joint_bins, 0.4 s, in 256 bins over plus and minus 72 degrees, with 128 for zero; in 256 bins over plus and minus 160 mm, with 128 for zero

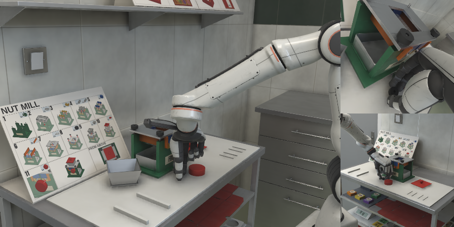R joints -31 7 117 -64 68 87, 551 140 30, 2 0 -100, 65 -76 1, 18, tips 21 44 177, 34 83 178, 9 84 178, -14 57 93, -31 56 83. Torso joints 408. Base. Camera -190 907 530, 69 -67 -27, -69 -72 2

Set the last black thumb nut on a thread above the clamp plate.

128 123 124 129 136 118 3 128 130 127 128 126 127 128 126 127 128 128 125 128 129 126 128 128 128 128
